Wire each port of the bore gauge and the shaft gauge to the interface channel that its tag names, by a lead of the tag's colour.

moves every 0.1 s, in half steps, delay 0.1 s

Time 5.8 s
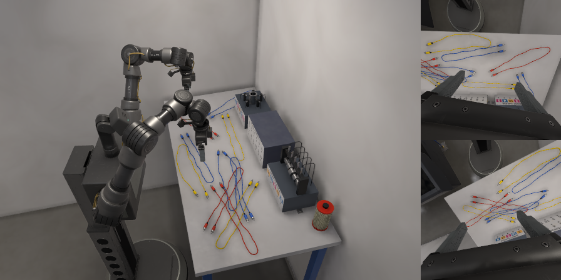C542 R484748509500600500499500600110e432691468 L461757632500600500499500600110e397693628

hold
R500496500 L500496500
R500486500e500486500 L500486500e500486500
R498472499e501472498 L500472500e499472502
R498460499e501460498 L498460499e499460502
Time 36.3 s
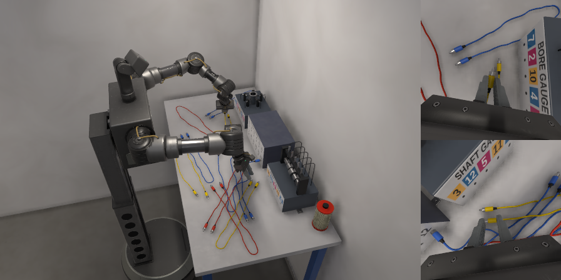C542 R542833539541589478452501412026e515734507 L513826679503589546600500495013e470730674

R482504430499540502500e500494478 L530464421499538502500e516460465
R482504432499538502500e501488480 L529478418500540500500e517476464
R483502433500538500500e501488480 L529490418500540500500
R482502432500538500500 L530498416500540500500
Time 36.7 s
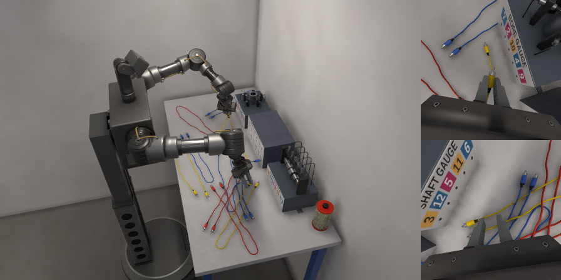C542 R538834525533589468430500429026e515732502 L519821662515589543594500467013e474724666

R482504432499538502500 L530502416500540500500
R482506430499538502500e500496466 L529502414498540499500e508502477
R482506432500538500500e499486472 L528504416498540499500e516502461
R481504433500538500500e498490465 L529508418500540500500e516510461
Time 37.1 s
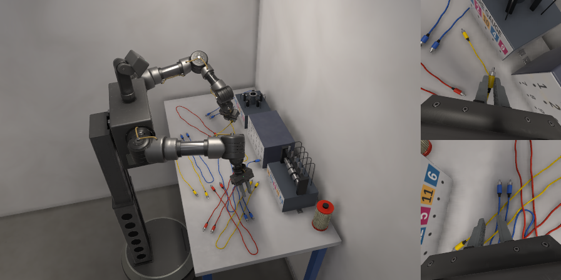C542 R534835510523589460413500451026e515731495 L525821645526589537581500442013e477724658

R481506436500536500500e498500456 L530514416500540500500e516512456
R481510436499534502500 L528524416500540500500e515522458
R487508451500528500500 L528528416501540498500e513520457
R492506469500518500500 L528536416498540499500
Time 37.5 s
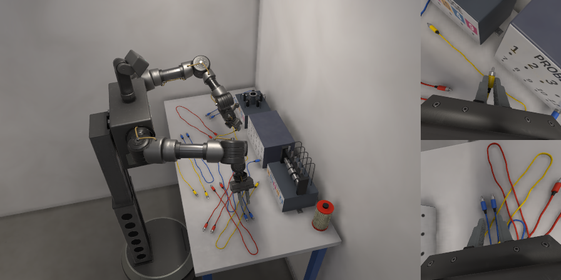C542 R531836498512589456404500473026e515732487 L531826627536589528561501421013e480728649

R496502487500508500500 L527538417498538499500
R497500496 L526542416498538499500
L525542418500540500500
L526540421500538500500
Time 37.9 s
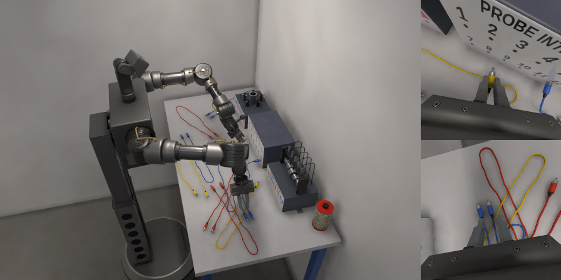C542 R530837496511589456403500477026e514733485 L537834610542589517536500407013e483735640

L520530436498530499500
L513522457498520499500
L506510480
hold
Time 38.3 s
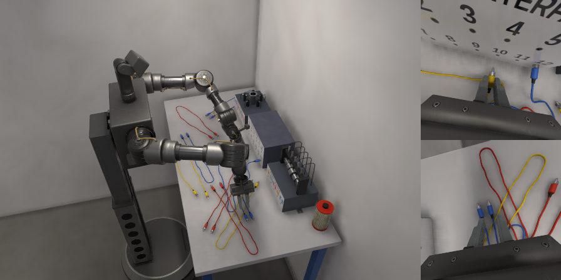C542 R530837496511589456403500477026e514733485 L541839600544589510521500402013e483739634

hold
hold
R500500500 L522498505501502498500
L543498509502502496500e499520497
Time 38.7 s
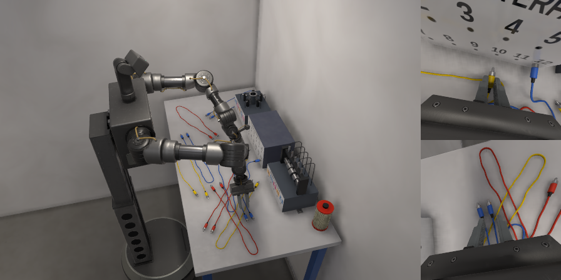C542 R530837496511589456403500476026e514733485 L542839600545589509521500402013e483739634

L541500508e498524499
L528500508e498518499
L521500507499500497500
L522498505500500496500
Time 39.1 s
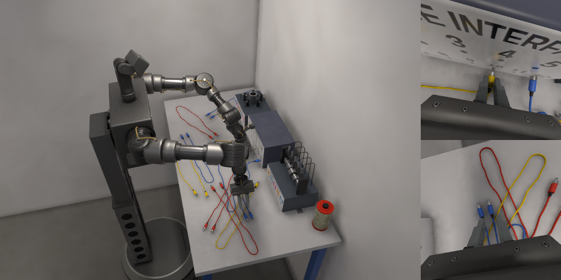C542 R530837496511589456403500476026e515732485 L549839601545589509520500402013e483743633

L520498506
hold
hold
hold
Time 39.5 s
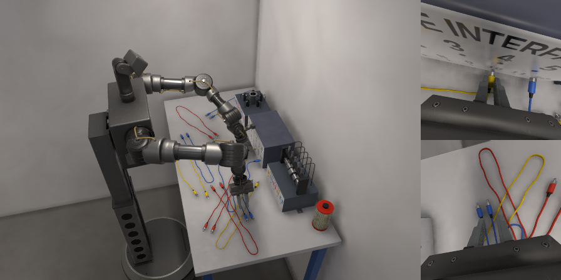C542 R530836496511589456403500476026e514732485 L549839601546589509520500402013e483744633

L528500508
L540500510
L540500510
L538500509
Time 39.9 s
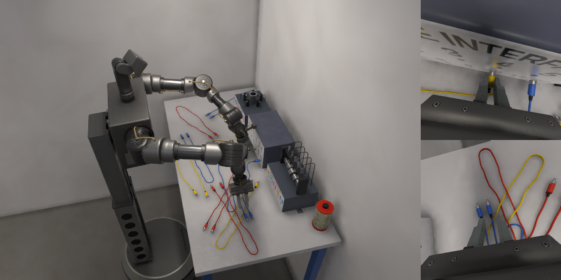C542 R529836496511589456403501476026e515732486 L550839602544589509520500402013e483744631

hold
L534502509
R511506501 L516500504501500494500
L500500500500500496500
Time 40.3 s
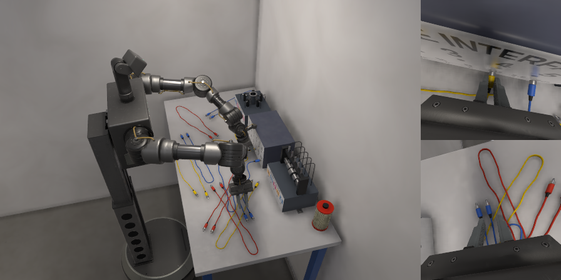C542 R529836496511589456403501476026e514732486 L550839602544589510520500402013e483745631

L496500500499500497500
hold
hold
R499506488500498500492 L496500498500500500513
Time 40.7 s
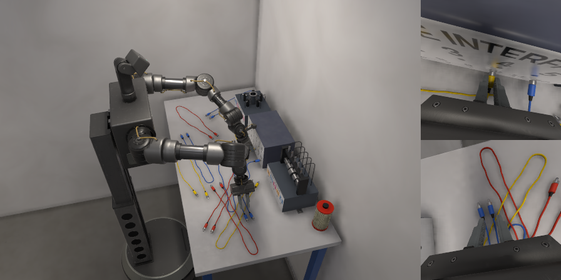C542 R530837496511589456403500477026e515732485 L550839602545589509520500402013e483744633

R506518476500496500500 L496498498
R510530464500494500500 L494488499
R509534462500494500500 L491478500
R505534473500494500500 L479466501500498500500
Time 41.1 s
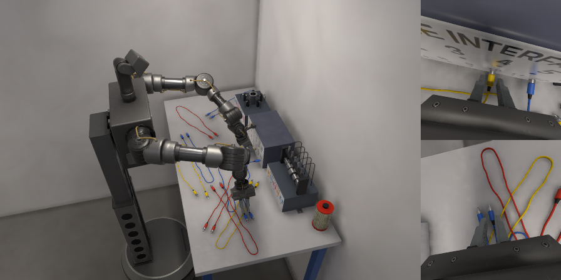C542 R532842490512589456404500473018e514736481 L549837602545589509521500402026e483742634

R501530489 L470462509500494500500
R500524500 L466470534500486500500
R499516502500500500482 L467486559500476500500
R499510502 L470498579500466500500
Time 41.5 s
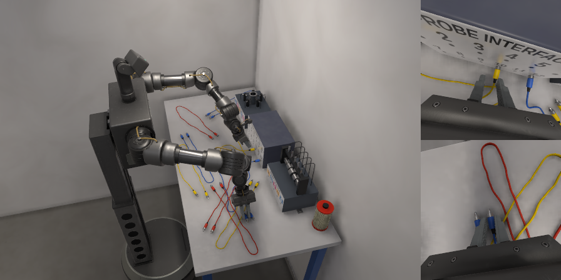C542 R532847488513589456404500472018e514740481 L543831608544589514530500405026e482737641

R499502502 L473502587500462500500
R502488501 L472504589499462502500e490498545
R504476502500496500500 L472504589499462502500e489498542
R510458503500488500500 L471504591502462501500e489502542
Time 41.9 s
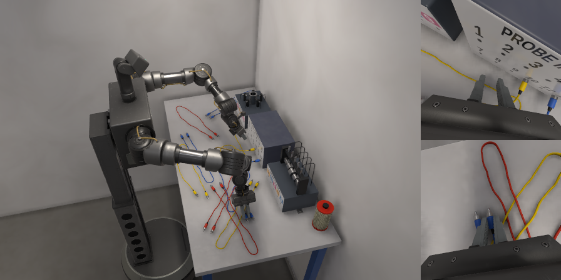C542 R533845489513589457404500471013e514738480 L537832626539589525555499416026e480737651

R516446504500478500500 L470506593502462501500e488506541
R523446508500468500500 L472504592500462500500e486504540
R527460509500462500500 L472504592500462500500
R529480509500460500500e494490477 L472504589499464502500
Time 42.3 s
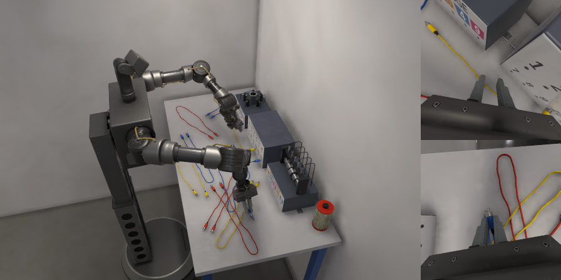C542 R537835490522589460413500451013e513730477 L531833645530589535576500434026e477738660

R529492509500460500500e492506469 L470504588499462502500
R529500509501460498500e492516464 L473504587502462501500
R531500509501460498500e489518460 L473504587502462501500
R529500509500460500500 L472504589500462500500
